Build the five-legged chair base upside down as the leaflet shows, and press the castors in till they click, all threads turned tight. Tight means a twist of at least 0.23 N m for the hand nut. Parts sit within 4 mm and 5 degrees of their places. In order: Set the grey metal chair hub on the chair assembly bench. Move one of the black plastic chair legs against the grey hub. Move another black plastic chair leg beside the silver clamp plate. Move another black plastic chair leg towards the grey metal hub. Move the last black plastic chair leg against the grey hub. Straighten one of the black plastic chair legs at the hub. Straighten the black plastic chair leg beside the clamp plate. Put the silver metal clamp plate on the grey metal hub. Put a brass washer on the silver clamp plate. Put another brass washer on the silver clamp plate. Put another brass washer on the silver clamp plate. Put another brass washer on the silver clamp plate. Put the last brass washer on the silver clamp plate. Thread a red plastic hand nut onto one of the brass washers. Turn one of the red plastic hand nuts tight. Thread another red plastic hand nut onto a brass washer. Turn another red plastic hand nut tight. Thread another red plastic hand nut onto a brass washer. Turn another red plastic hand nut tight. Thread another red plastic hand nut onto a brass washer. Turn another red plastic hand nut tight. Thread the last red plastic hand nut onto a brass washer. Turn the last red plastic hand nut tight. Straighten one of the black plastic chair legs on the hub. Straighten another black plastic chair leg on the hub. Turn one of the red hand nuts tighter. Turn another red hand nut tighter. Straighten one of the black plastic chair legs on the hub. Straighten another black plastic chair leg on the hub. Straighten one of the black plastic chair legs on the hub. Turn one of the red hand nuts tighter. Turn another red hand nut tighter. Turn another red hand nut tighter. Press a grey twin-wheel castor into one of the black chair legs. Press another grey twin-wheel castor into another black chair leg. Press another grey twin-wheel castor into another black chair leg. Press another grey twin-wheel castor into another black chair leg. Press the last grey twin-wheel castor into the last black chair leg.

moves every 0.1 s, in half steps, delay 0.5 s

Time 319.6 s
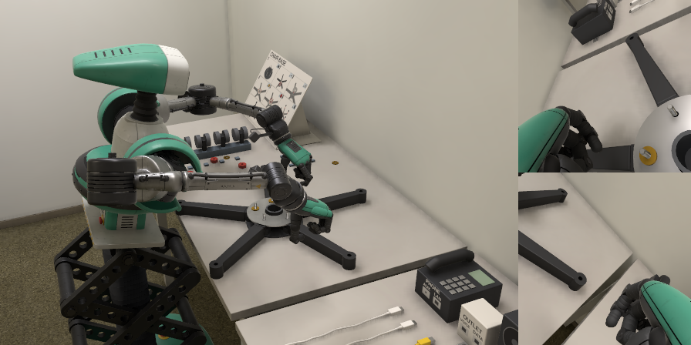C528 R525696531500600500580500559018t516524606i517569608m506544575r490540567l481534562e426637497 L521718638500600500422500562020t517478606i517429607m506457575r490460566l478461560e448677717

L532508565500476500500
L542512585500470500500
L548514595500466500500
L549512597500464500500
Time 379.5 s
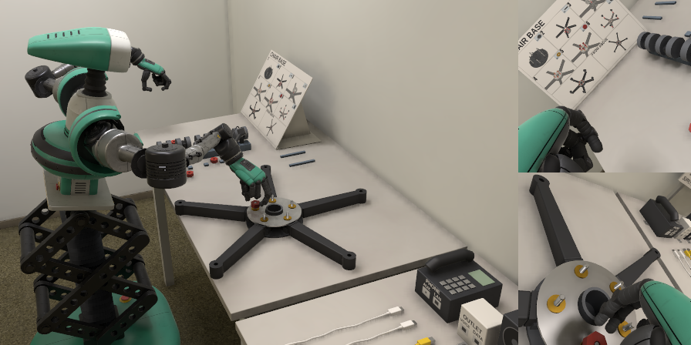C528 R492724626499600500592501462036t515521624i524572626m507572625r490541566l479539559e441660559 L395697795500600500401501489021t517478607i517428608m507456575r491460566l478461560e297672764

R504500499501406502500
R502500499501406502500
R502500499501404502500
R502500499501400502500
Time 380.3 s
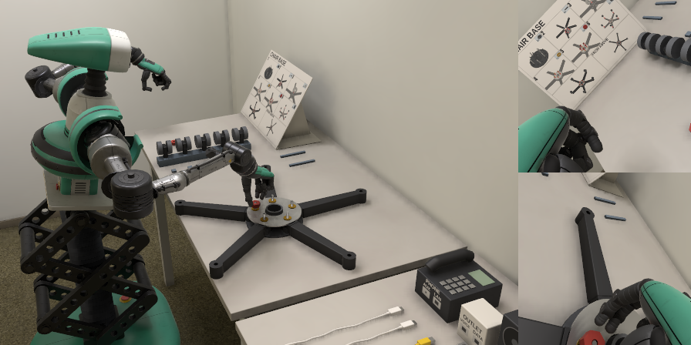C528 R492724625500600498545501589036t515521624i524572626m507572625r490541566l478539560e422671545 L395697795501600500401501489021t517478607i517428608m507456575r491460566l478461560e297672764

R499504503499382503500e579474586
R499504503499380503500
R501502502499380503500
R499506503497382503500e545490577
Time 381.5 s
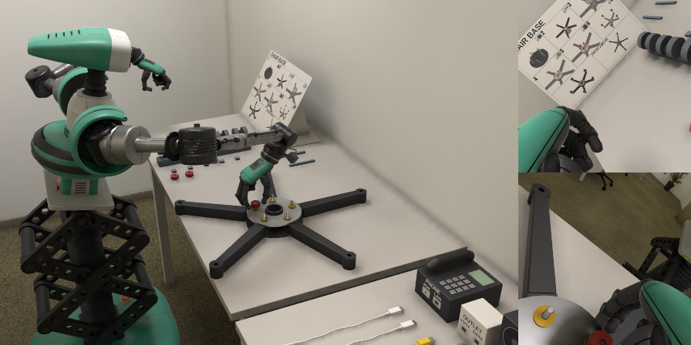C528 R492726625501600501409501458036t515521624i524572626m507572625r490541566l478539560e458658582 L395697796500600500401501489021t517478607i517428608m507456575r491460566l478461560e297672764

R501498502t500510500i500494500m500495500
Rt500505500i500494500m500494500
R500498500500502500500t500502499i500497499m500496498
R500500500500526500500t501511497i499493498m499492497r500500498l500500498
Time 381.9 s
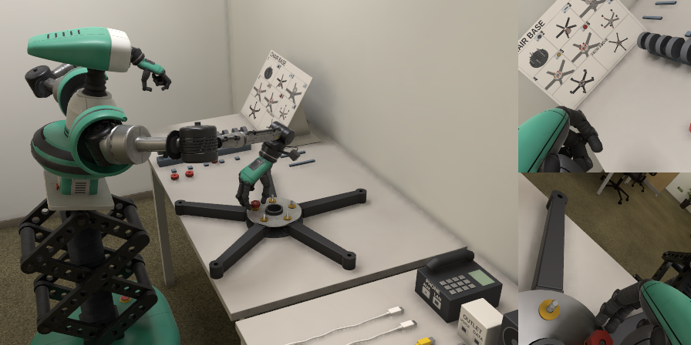C528 R492726625500600500412500452036t515521624i524572626m507572625r490541566l478539560e459657583 L395697795500600500401501489021t517478607i517428608m507456575r491460566l478461560e297672764

R500500500500556500500t502518494i499491497m499490496r500500497
R502500499500586500500r500500497l501500497e486510469
R502498499502608499500t502517495m500490497r500500497
R502498499502618499500t502518494i498490497m500490496r500500497l501501498e466508436
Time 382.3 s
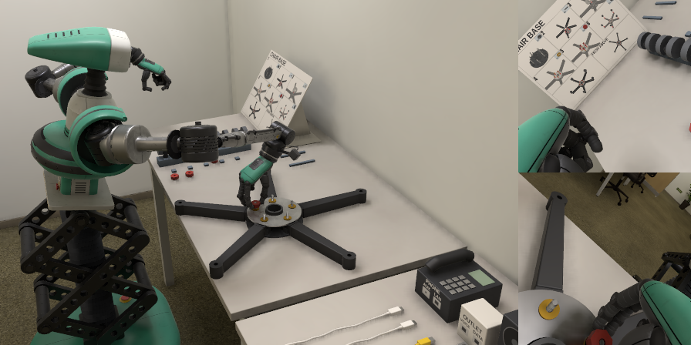C528 R493726626500600499412500452025t515528625i524566626m507568626r490541566l478539560e459657584 L395697795500600500401501489021t517478607i517428608m507456575r491460566l478461560e297672764

R502498499502620499500t502520494i498488497m500488496r500500497l501501498
R502496499502620499500t503522493i498487496m499487495r500500497l500500498
R502496499502620499500t503523492m499486495l500500498e430514413
R502496499501620497500r500501497l500500498
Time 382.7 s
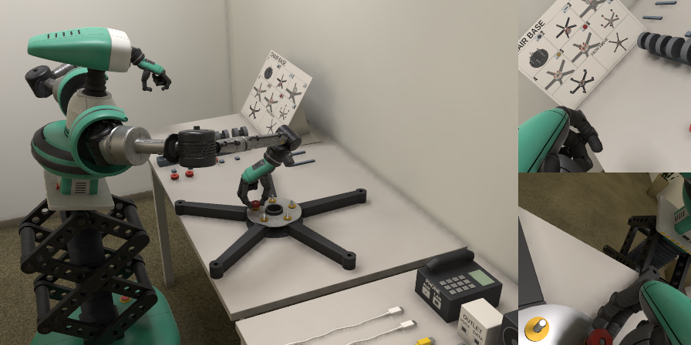C528 R493726626500600499400500497022t515529624i524565625m506566625r490541563l479540557e458659581 L395697795500600500401501489021t517478607i517428608m507456575r491460566l478461560e297672764

R502496499503620497500i497486496l500501498
R504494499503616497500
R504494499503608497500
R504494499502602495500i497486495r499501499l500501499
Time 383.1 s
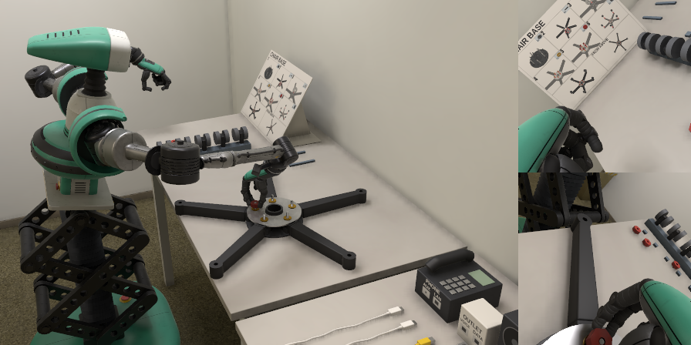C528 R493726626499600499426500567021t515530624i525565626m506566626r490541560l479540555e449661566 L395697795501600500401501489021t517478607i517428608m507456575r491460566l478461560e297672764

R504492499500598496500
R504492499501594497500t499522492m500489495r500501499
R504492500501592497500
R504492500501592497500
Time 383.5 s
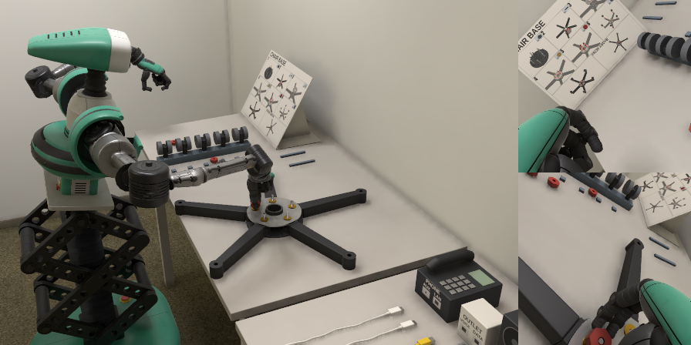C528 R492727626498600500512501599021t517530624i525565626m506565626r490542557l478541552e432667551 L395697795501600500401501489021t517478607i517428608m507456575r491460566l478461560e297673764

R504492500501596497500
R504492499501602497500t500525491
R504492500501608497500e580464543
R504494500499614498500e598446564
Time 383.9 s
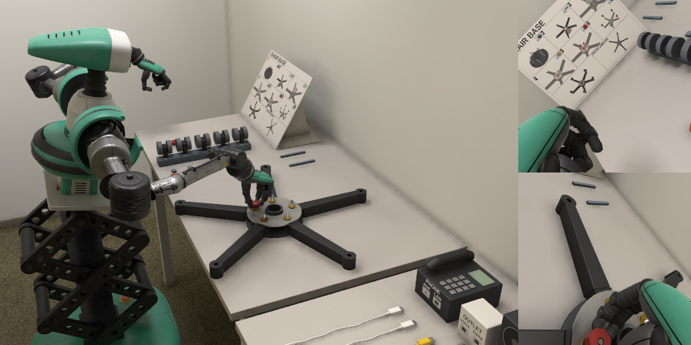C528 R492727626498600500573501568021t517529624i525565625m506564625r490542556l478542551e421672545 L395697796501600500401501489021t517478607i517428608m507456575r491460566l478461560e297673764

R504494499499618498500
R504496499498620501500
R502496499499622503500e583470597
R502496499499622503500
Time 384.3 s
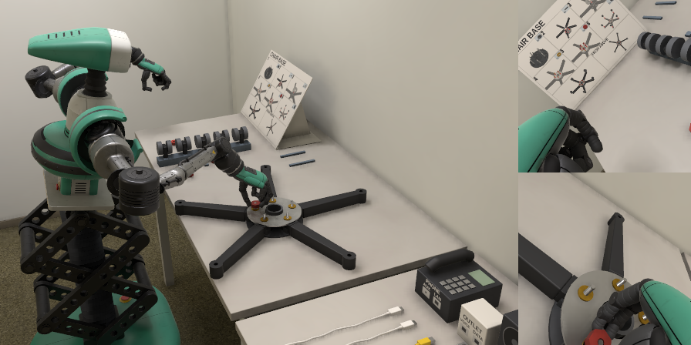C528 R492727626499600502600501504021t515529624i525564625m506564625r490543556l478542551e426670547 L395697795500600500401501489021t517478607i517428608m507456575r491460566l478461560e297673764

R502496499498610501500
R500496500498578501500t505525491i497489496e529498549
R500496500499550503500
R499498498499536503500t507525491e510490522
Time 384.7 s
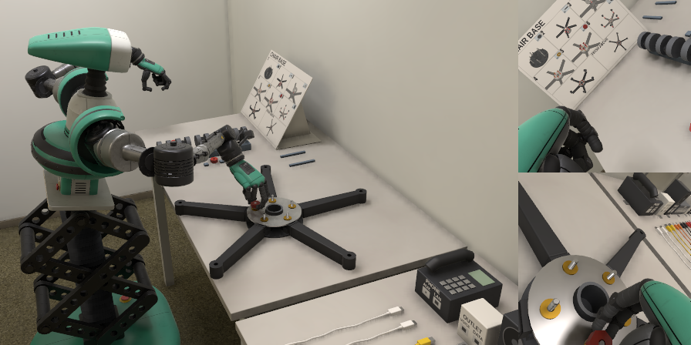C528 R492727626500600502576501435021t513528624i524563625m506564625r490543556l478542551e445661562 L395697796500600500401501489021t517478607i517428608m507456575r491460566l478461560e297673764

R500498500499534503500e507482519
R500498500498534501500
R499500503501532502500e507476525
R498500501501528502500e501442532 Le500504500
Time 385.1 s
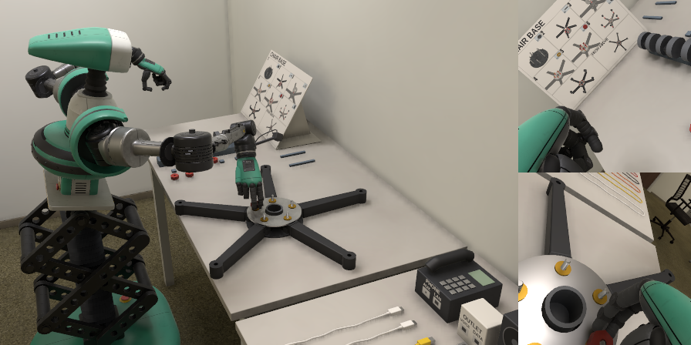C528 R493727626501600500507500400021t511529624i524563625m506565625r490543556l478542551e456659577 L395697795501600500401501489021t517478607i517428608m507456575r491460566l478461560e297673764

R499498498500518500500
Re497478510
hold
hold
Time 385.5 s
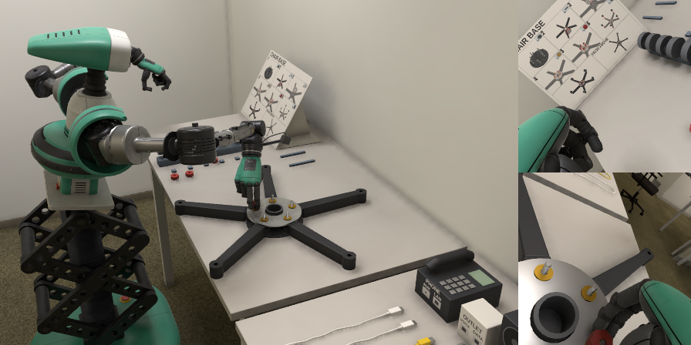C528 R492727626501600499481499402021t513529624i523564625m506565625r490543556l478542551e458657581 L395697795501600500401501489021t517478607i517428608m507456575r491460566l478461560e297672764

hold
Rt503516495i499491497m500493497
Rt501504499i500498499m500498499
Rt500499500i500501500m500501500
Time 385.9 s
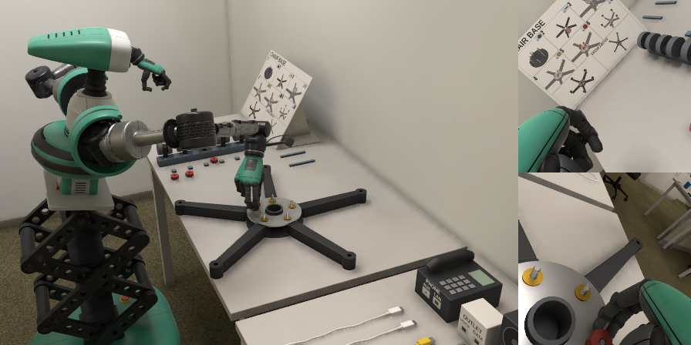C528 R493727626501600499471500404021t514529624i523565625m506565625r490543556l478542551e458649586 L395697796500600500401501489021t517478607i517428608m507456575r491460566l478461560e297673764

Rt500499500i499502500m500501500
Rt500499500i499502500m500502500
Rt500498500i500502500m500503500
Rt501495500i500505500m500506500r500499502l500499501
Ri500504500m501504500r500497503l501498505
Rr500498506l500499503
Rr500499504l501498503
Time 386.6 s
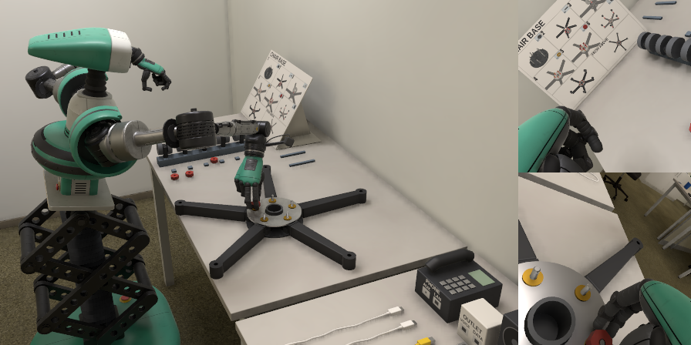C528 R492726626501600500471500404025t514527624i524566625m505566625r490543556l478542551e458649586 L395697795501600500401501489021t517478607i517428608m507456575r491460566l478461560e297673764

R500498500500492500500r500500503l501498503
R500496500500466500500r500500502
R500492500500436500500r500500502l500500502
R500490500499408498500r500500502e476486458
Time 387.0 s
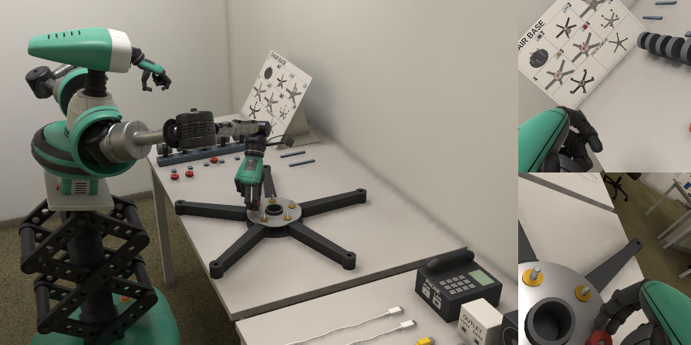C528 R493726626501600500471500404033t514523624i523570625m505571625r490542557l478541552e458649586 L395697795500600500401501489021t517478607i517428608m507456575r491460566l478461560e297673764

R500490500499390498500r500500502l500500501e466500438
R498490501499382498500r500500502l500500502e457536411
R498494501499382498500e444570393
R502490499501382497500
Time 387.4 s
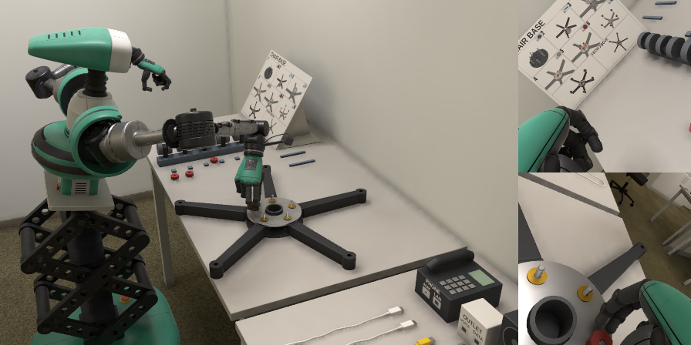C528 R493726626501600500476500403035t515521624i523571625m506572625r490540562l479539557e457648585 L395697795500600500401501489021t517478607i517428608m507456575r491460566l478461560e297673764

R501494497499382498500
R501492497499382496500
R499496496499384496500
R500496496499392498500e418550451
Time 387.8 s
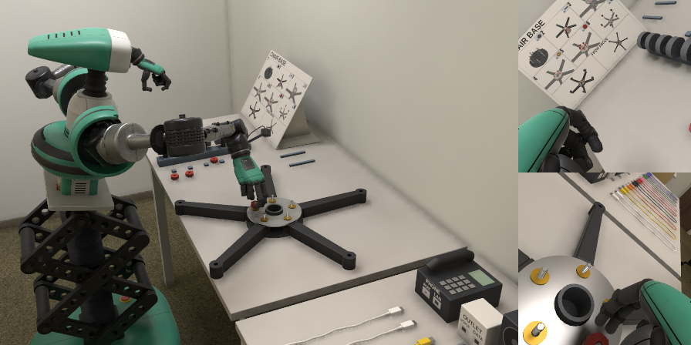C528 R493725626500600500543500410036t515521624i523571625m506572625r490540565l479539558e451650572 L395697796500600500401501489021t517478607i517428608m507456575r491460566l478461560e297673764

R503498497499398498500
R502498499502402499500
R501502497500406500500
R504500499501406502500
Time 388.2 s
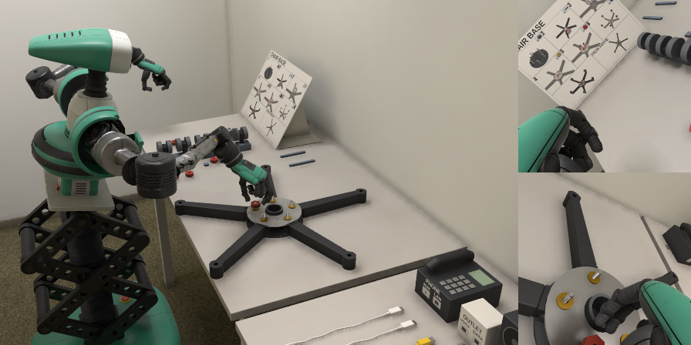C528 R493724626499600500599501485036t515521624i523571625m506572625r490540566l479539560e433665552 L395697795501600500401501489021t517478607i517428608m507456575r491460566l478461560e297673764

R502500499501404502500
R502500499501400502500
R501502502501394502500
R501502504501386504500
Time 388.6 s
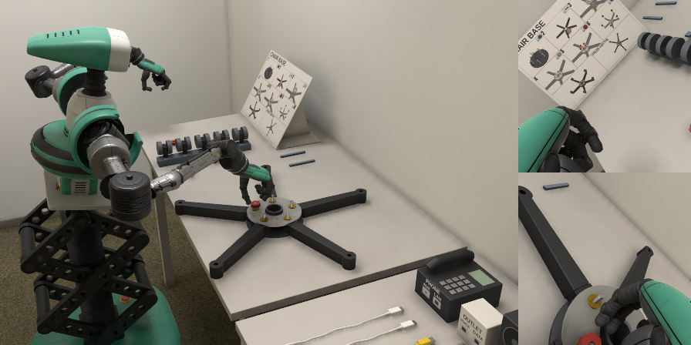C528 R493724626499600499581501558036t515521624i523571625m506572625r490540566l479539560e421672545 L395697795501600500401501489021t517478607i517428608m507456575r491460566l478461560e297672764

R501502502501382504500
R499502503499382503500
R499504503499382503500e580478585
R499504503499380503500
